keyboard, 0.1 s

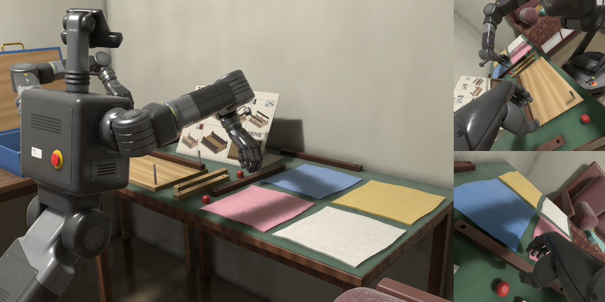R 63 532 1575, 0 100 0, 70 0 -71, 41, tips 15 19 124, 21 75 125, 4 75 125, -12 76 122, -27 78 109. L -436 396 1841, 0 100 1, -72 0 69, 39, tips 15 -20 125, 21 -74 125, 4 -74 125, -13 -75 122, -27 -76 110. Base. Camera 1349, -1 29 96, 100 3 0

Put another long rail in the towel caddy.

R> d1 f7
